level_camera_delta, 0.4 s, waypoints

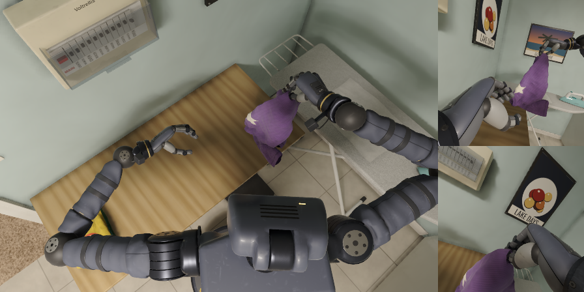R 210 772 500, -37 85 37, -36 -50 79, 0, tips 15 37 125, 21 51 126, 3 46 124, -13 47 122, -28 49 110. L -94 934 394, 86 49 -10, -31 37 -88, 40, tips 15 -20 124, 21 -74 125, 4 -74 125, -13 -75 122, -28 -77 109. Base. Camera 1266, 0 92 38, 100 0 0

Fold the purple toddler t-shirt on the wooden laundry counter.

R500500500t505535483i498479490m502493496l500501500 L500500500t500500500i500500500m500500500r500500500l500500500 B500500500
